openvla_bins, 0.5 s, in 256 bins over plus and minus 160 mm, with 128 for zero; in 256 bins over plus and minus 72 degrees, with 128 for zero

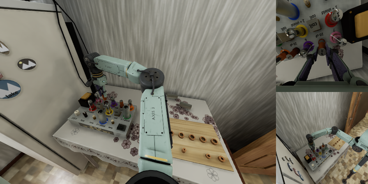R -248 15 661, 0 79 62, -83 -34 44, 23. Base. Head 20 38. Camera 566, 0 -79 -62

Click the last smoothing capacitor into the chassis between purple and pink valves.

128 139 137 128 128 128 27 128 128 128 128 128
